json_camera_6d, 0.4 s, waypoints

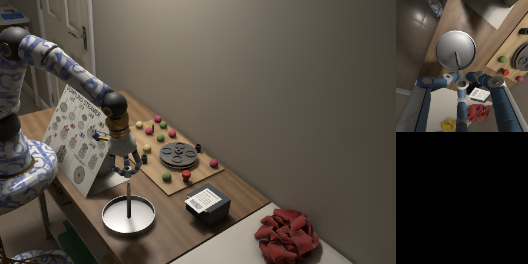R -229 121 1229, 3 78 62, 76 -42 49, 20, tips 0 -18 146, 16 9 146, -16 9 146. Base. Camera 1861, 9 -84 -53
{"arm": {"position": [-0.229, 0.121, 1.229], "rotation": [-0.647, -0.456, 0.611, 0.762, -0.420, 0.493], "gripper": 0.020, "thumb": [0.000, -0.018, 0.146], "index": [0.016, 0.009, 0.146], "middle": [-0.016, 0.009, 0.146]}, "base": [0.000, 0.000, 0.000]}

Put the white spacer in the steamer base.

{"arm": {"position": [-0.228, 0.140, 1.242], "rotation": [-0.646, -0.473, 0.600, 0.763, -0.366, 0.533], "gripper": 0.005, "thumb": [0.000, -0.011, 0.142], "index": [0.008, 0.003, 0.142], "middle": [-0.007, 0.003, 0.142]}, "base": [0.000, 0.000, 0.000]}
